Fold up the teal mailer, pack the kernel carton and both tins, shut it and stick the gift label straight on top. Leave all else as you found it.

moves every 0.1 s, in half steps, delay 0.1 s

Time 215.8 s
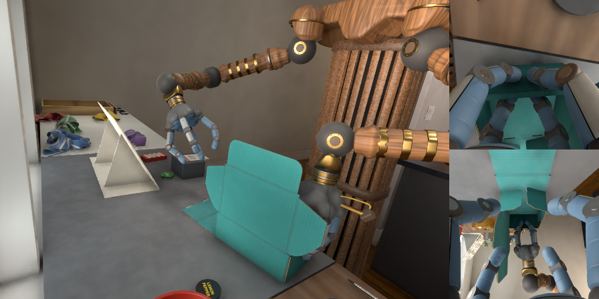C517 R487568459551572452586451517094t500443679i557500679m500557679r443500679e486509592 L563600388493599492504493400018t500520679i519500680m500481680r482500680e666510360

R502500500 Lt500475485i467499476m500533476r533500475
Lt500474483i465498473m501535473r535502472
Li470496478m504533475r534504474
R502500502 Lt500478485r533506474
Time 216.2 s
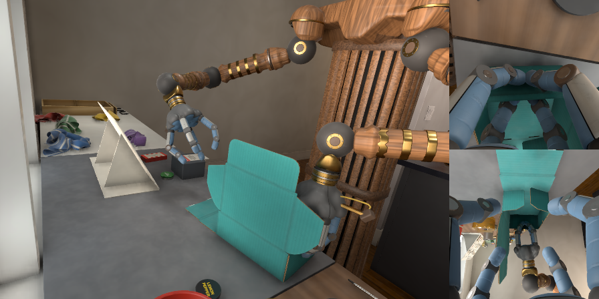C517 R487568459551572452586451517094t500443679i557500679m500557679r443500679e486510591 L563600388493599492504493400009t500514676i512503675m497486676r486497677e666510360

R496516508 L504498500504500504500i471495479m505533476
R488534512 L506500496508500508500i471494479r533507475
R484542514 L510500494510500510500
R486544514e506518492 L510500494512502512500
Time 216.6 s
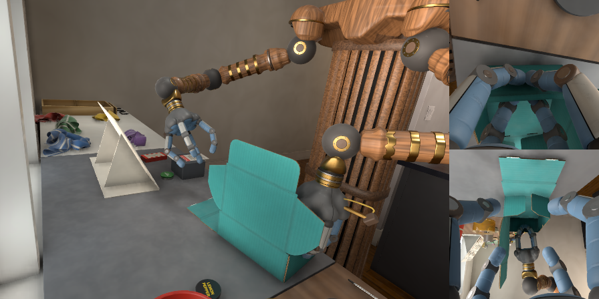C517 R485572460551572452585451517094t500443679i557500679m500557679r443500679e487512592 L564600387490599495504496400009t500514676i513503675m498486676r486497677e669510361

R488546512e504516490 L510500494512502514500i471492479r534509474
R492546508e506520488 L512500492512500516500
R498548504e508522486 L512500494514500516500
R502548502e508522484 L510500494514500514500
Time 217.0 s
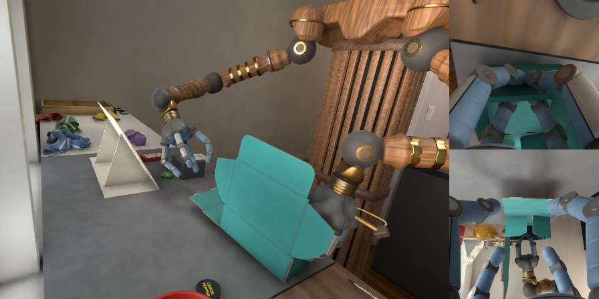C517 R482583463551572452585451517094t500443679i557500679m500557679r443500679e489516591 L566600386479598505503506400009t500514676i513503675m498486676r486497677e680512364

R504546500e506522482 L508500494512500512500t499478485i472490479m506533475r534511474
R504548500500500500500e506524482 L508500496508500510500
R502548500e508522482 L504498498506500506500
R500544502e508520484 Lt499478485i472489479r534512473
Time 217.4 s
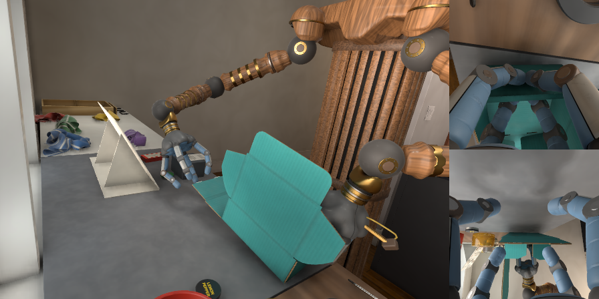C517 R483594462551571453585450517094t500443679i557500679m500557679r443500679e491521589 L567601384472595512502514401008t500514676i513503675m498486676r486497677e689514368

R502526502
R502508502
R500498502500500502500 L502498502t499478485i472488479m507533475r534514473
hold
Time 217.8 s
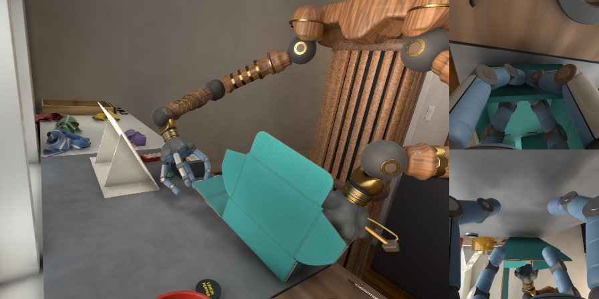C517 R483599462551572452585451517094t500443679i557500679m500557679r443500679e492524587 L567600384472595513502515401009t500514676i513503675m498486676r486497677e689514368

R504500504 Lt499478485i472487479
R524508518500506500500 Lt499478485i472486480r534515473
R544514528500512500500 Lt499478485
R546510512e518514528 Lt499478484i472485479m508533475r534516472
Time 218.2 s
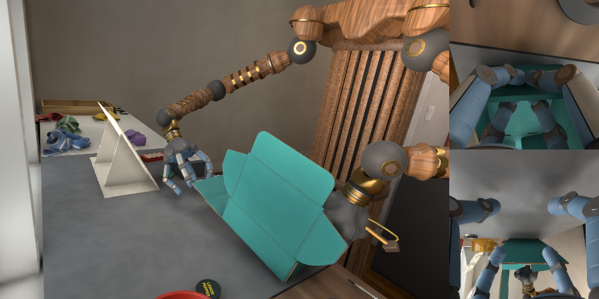C517 R486601464549572451586451515094t500443679i557500679m500557679r443500679e493525590 L567601384472595513502515401009t500514676i513503676m498486676r486497677e690514368

R536500486e502504496 Lt499478484
R524480478500500500500e492494486 Lt499478484r534516472
R518460482e488484494 Lt498478485i472484479r534517472
R520448484e484480494 Lt498478485m509533475
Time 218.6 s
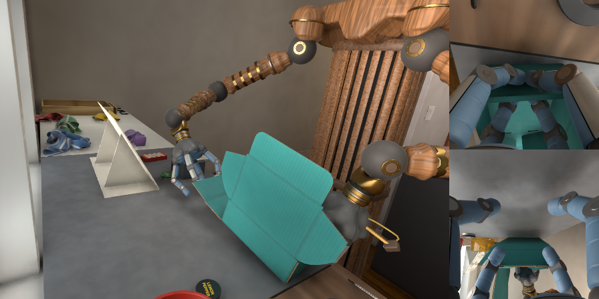C517 R492598462548572449586451512094t500443679i557500679m501556679r444499679e495526593 L567601384472595513502514401009t500514676i513503676m498486676r486497677e690514368

R526448480e484480488 L498496506498500500500t498478485i472483479r534518472
R534450468m499501500r499502500e480478478 L496496508494500496500t498478485
R544456458502500502500e478478466 L492496510492500492500t498478485i472482479
R548472454504498504500 L490496512488500488500t498477485r534519472
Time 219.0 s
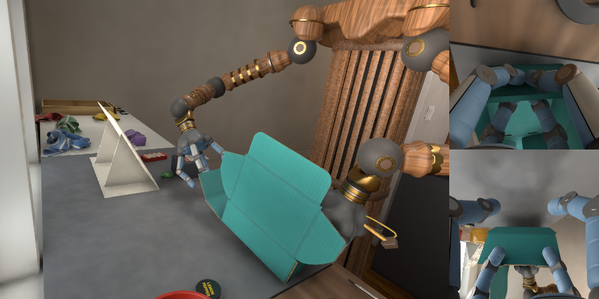C517 R498588456548572449587451512094t500443679i557500679m500556679r443499679e492522592 L567600385474596510503511401009t500515676i513503676m498486676r486498677e688513367

R548484454504498504500 L490496512486500486500t498477485i472481479m510532475
R550498452504500504500 L490496512486500484500t498477485
R552506452506500506500e484492444 L490496514486500484500t498477484
R552516452506500506500e486494440 L490496514486500484500t498477484i472480478m510532476r534519472
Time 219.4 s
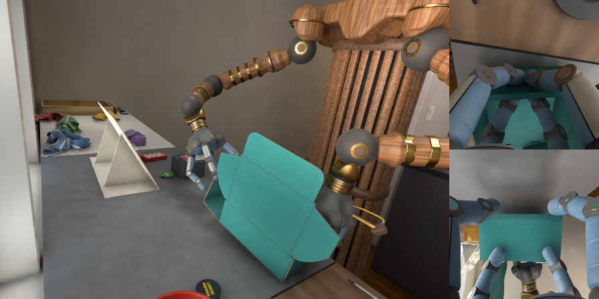C517 R508586446546575452588454511093t500443679i557500679m501556678r443500679e489519584 L565600386485599501503501400009t500515677i513503676m498486676r486498677e677511363

R550520452e494504440 L490496512486500486500t498477484
R552518450502500502500r500499500e498508440 L494498510490500492500t498477484
R552512452502500504500e500506440 Lt498477484i472479478m511532476
R536504468i498501500e500504460 Lt498477484
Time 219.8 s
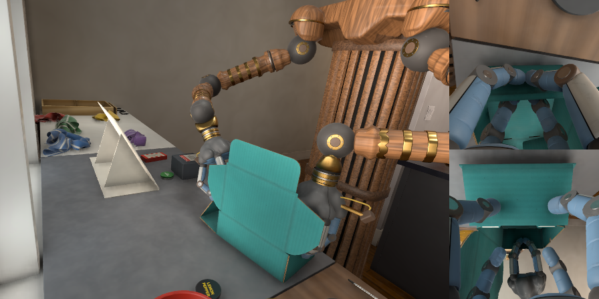C517 R519590434544578456589456510094t500443679i558499679m500557679r443500679e486519571 L563600387492599492503492400009t500515677i513503676m498486676r486498677e666510360

R514500490 Lt498477484
Ri498501500 Lt498477484
Lt498477484
Lt498477484m512532475
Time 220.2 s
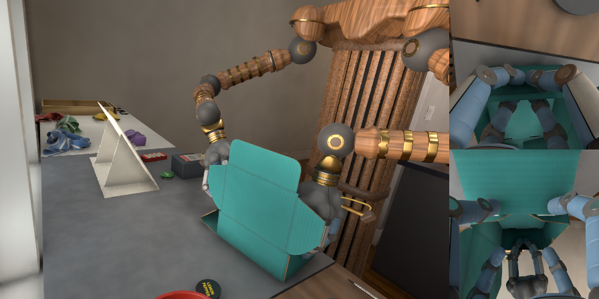C517 R522590432543579456590457509094t500443679i557500679m500557679r443500679e486519566 L564600388492599492503492400009t500515677i513502676m498486676r486498677e666510360

Ri499501500 L500498502t498477484
R486494514 Lt497477484
R458486536498498498500 Lt497477484
R436486558496498496500 Lt497477484
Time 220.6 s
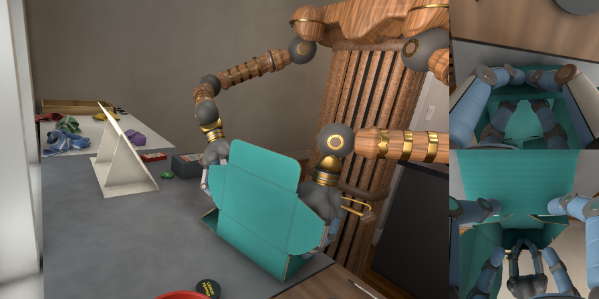C517 R519590433543579456590456509094t500443679i557501679m500557679r443500679e486519567 L564600387492599492503493400009t500515677i513502676m498486676r486498677e666510360

R428492570496498496500e506498564 Lt497477484
R428500574496500496500e510500564 Lt497477484m513532475
R428504574494500494500i500499500e516508560 Lt497477484
R432510570494500494500e518514550 L502498500502500500500t497477484
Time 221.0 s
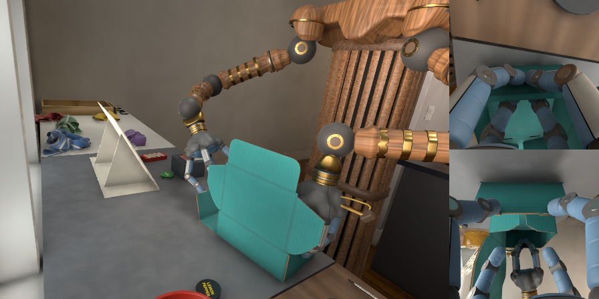C517 R504589448546576453588454512094t500443679i556501679m500557679r443500679e488519581 L563600388492599492503492400009t500515677i513502676m498486676r486498677e666510360

R436512566494500494500i501499500e518516542 L506498498506500504500t497477484
R452510552494500492500e516516528 L508498494508500510500t497477484m514532475
R472504530494500494500e512514512 L510498494510500512500t497477484
R492498510494498494500 L512498494512500514500t497477484
